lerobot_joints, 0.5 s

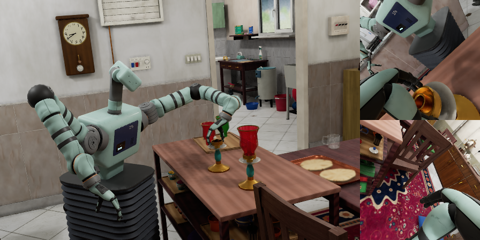R joints 20 145 -51 135 42 1 84, 353 -436 84, -9 1 -100, 100 1 -9, 81, tips 13 -10 103, 18 89 104, 3 90 105. L joints 105 80 -91 92 -71 104 48, 475 267 146, 0 0 -100, 61 79 0, 60, tips 12 -3 104, 18 -75 105, 4 -75 105. Torso joints 157. Base. Camera 1194 -1358 683, -48 85 -23, 88 47 -9
{"right_j1.pos": 19.6, "right_j2.pos": 145.5, "right_j3.pos": -50.8, "right_j4.pos": 134.8, "right_j5.pos": 41.6, "right_j6.pos": 0.7, "right_j7.pos": 84.3, "right_grip.pos": 100, "right_thumb_x.pos": 12.7, "right_thumb_y.pos": -10.4, "right_thumb_z.pos": 103.3, "right_index_x.pos": 17.8, "right_index_y.pos": 89.0, "right_index_z.pos": 104.3, "right_middle_x.pos": 3.4, "right_middle_y.pos": 89.6, "right_middle_z.pos": 105.3, "left_j1.pos": 104.7, "left_j2.pos": 80.0, "left_j3.pos": -91.2, "left_j4.pos": 92.1, "left_j5.pos": -70.7, "left_j6.pos": 103.7, "left_j7.pos": 47.7, "left_grip.pos": 74, "left_thumb_x.pos": 12.5, "left_thumb_y.pos": -3.1, "left_thumb_z.pos": 104.4, "left_index_x.pos": 18.0, "left_index_y.pos": -75.4, "left_index_z.pos": 105.3, "left_middle_x.pos": 3.8, "left_middle_y.pos": -75.1, "left_middle_z.pos": 105.2, "t1.pos": 157.5, "forward.pos": 0.0, "left.pos": 0.0, "turn_left.pos": 0.0}

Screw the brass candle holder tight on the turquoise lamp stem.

{"right_j1.pos": 19.9, "right_j2.pos": 145.7, "right_j3.pos": -51.1, "right_j4.pos": 134.9, "right_j5.pos": 41.5, "right_j6.pos": 1.0, "right_j7.pos": 84.2, "right_grip.pos": 100, "right_thumb_x.pos": 12.7, "right_thumb_y.pos": -10.4, "right_thumb_z.pos": 103.3, "right_index_x.pos": 17.8, "right_index_y.pos": 89.0, "right_index_z.pos": 104.3, "right_middle_x.pos": 3.4, "right_middle_y.pos": 89.6, "right_middle_z.pos": 105.3, "left_j1.pos": 113.3, "left_j2.pos": 68.5, "left_j3.pos": -101.3, "left_j4.pos": 86.6, "left_j5.pos": -90.3, "left_j6.pos": 129.1, "left_j7.pos": -1.1, "left_grip.pos": 40, "left_thumb_x.pos": 16.3, "left_thumb_y.pos": -49.6, "left_thumb_z.pos": 91.4, "left_index_x.pos": 16.8, "left_index_y.pos": -44.8, "left_index_z.pos": 100.4, "left_middle_x.pos": 3.8, "left_middle_y.pos": -59.5, "left_middle_z.pos": 102.1, "t1.pos": 156.6, "forward.pos": -0.1, "left.pos": -0.1, "turn_left.pos": 0.0}
